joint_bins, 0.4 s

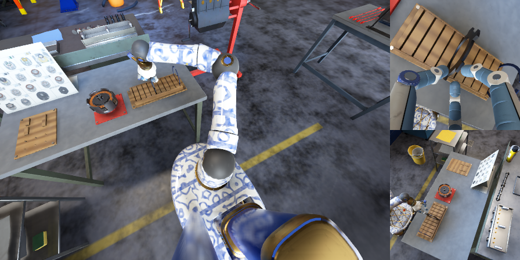R joints 39 67 91 93 88 -73 -34, 665 75 170, 50 0 -86, 3 -100 2, 23, tips 0 -20 146, 17 10 146, -16 10 146. Torso joints 534. Base. Camera -3 121 689, 42 -21 -88, -45 -89 0

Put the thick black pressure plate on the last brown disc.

131 128 129 127 130 128 130 41 128 128 128 128 128 128 128 128 128 128 128 128 128
